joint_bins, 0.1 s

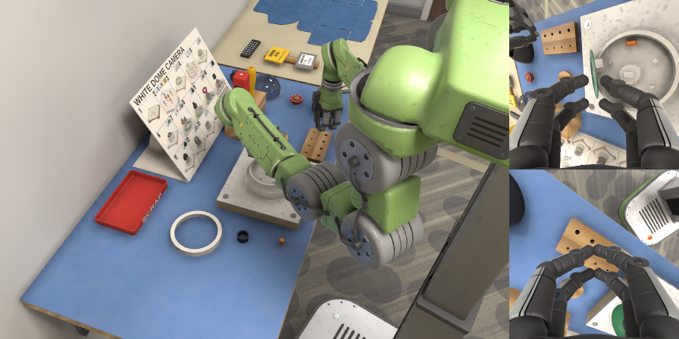R joints 20 -32 64 72 132 132 -28, 397 -314 91, 0 1 -100, -77 64 1, 0, tips 18 -7 146, 18 6 146, -18 6 146, -18 -7 146. L joints -22 -15 74 38 64 -108 -23, 462 -88 135, -7 -50 -86, -17 86 -49, 14, tips 18 15 147, 18 -15 147, -18 -15 146, -18 15 147. Torso joints 833. Base. Camera -39 723 1042, 38 -57 -72, -82 -57 2

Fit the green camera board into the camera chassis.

128 128 128 128 128 128 128 1 128 128 128 128 128 128 128 128 128 128 128 128 130 129 126 126 130 130 130 29 128 128 128 128 128 128 128 128 128 128 128 128 128 128 128 128
